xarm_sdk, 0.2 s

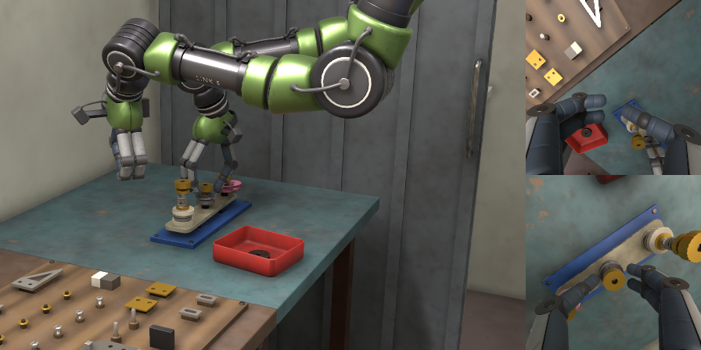R 566 -30 77, 9 16 -98, 45 87 18, 38, tips 0 -28 145, 12 27 147, -12 27 146. L 600 199 153, 0 0 -100, 73 -68 0, 19, tips 0 19 130, 12 -17 130, -12 -17 131. Base. Camera -99 1277 560, 37 -88 -30, -92 -39 2
right.set_servo_cartesian([566.0, -30.1, 77.1, 169.4, 0.3, 152.6])
right.set_gripper_position(254)
right.move_thumb(0.0, -28.1, 145.1)
right.move_index(11.5, 26.7, 146.7)
right.move_middle(-11.5, 26.5, 146.5)
left.set_servo_cartesian([600.4, 199.4, 153.5, -180.0, -0.1, 47.2])
left.set_gripper_position(125)
left.move_thumb(0.0, 18.5, 129.5)
left.move_index(11.5, -16.9, 130.3)
left.move_middle(-11.5, -17.3, 130.5)
base.move(0.0, 0.0, 0.0)

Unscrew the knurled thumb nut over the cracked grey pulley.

right.set_servo_cartesian([565.1, -29.4, 77.2, 169.7, -0.2, 115.1])
right.set_gripper_position(255)
right.move_thumb(0.0, -28.2, 145.1)
right.move_index(11.5, 26.8, 146.7)
right.move_middle(-11.5, 26.0, 146.4)
left.set_servo_cartesian([600.2, 199.2, 153.6, -180.0, 0.0, 47.2])
left.set_gripper_position(128)
left.move_thumb(0.0, 18.8, 129.6)
left.move_index(11.5, -17.5, 130.0)
left.move_middle(-11.5, -17.1, 130.1)
base.move(-0.1, -0.1, 0.0)
